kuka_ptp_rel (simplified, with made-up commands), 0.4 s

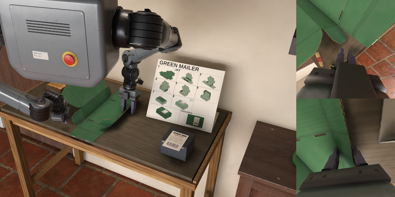R joints 68 9 -113 64 -59 -3 -20, 453 -61 34, -10 3 -99, -21 -98 -1, 44. L joints 5 41 -94 119 84 -60 -69, 236 183 74, 53 10 -84, -83 -13 -54, 14. Torso joints 572. Base. Camera -844 -468 927, 83 19 -52, 24 -97 2

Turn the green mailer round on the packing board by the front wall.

R: PTP_REL {A1 0.01, A2 0.12, A3 0.01, A4 0.21, A5 0.01, A6 -0.05, A7 0.03}
R: GRIP(0.6)
L: PTP_REL {A1 -0.06, A2 -0.11, A3 -0.03, A4 -0.03, A5 0.13, A6 0.04, A7 -0.10}
